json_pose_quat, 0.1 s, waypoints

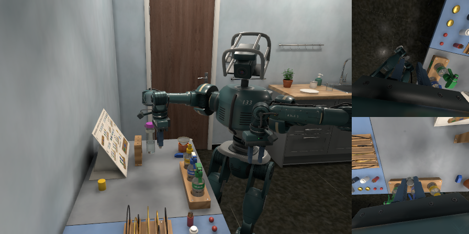R 471 -193 260, 1 1 -100, -57 -82 -1, 18. L 336 204 249, 0 0 -100, 70 -72 0, 32. Base. Camera 1259 517 753, -74 -58 -33, -62 79 1
{"right": {"position": [0.471, -0.193, 0.260], "rotation": [0.004, -0.955, 0.297, -0.003], "gripper": 0.018}, "left": {"position": [0.336, 0.204, 0.249], "rotation": [0.001, 0.927, 0.375, 0.000], "gripper": 0.032}, "base": [0.000, 0.000, 0.000]}

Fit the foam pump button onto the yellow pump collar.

{"right": {"position": [0.470, -0.193, 0.259], "rotation": [0.005, -0.954, 0.301, -0.003], "gripper": 0.000}, "left": {"rotation": [0.004, 0.926, 0.377, -0.002]}, "base": [0.000, 0.000, -0.005]}
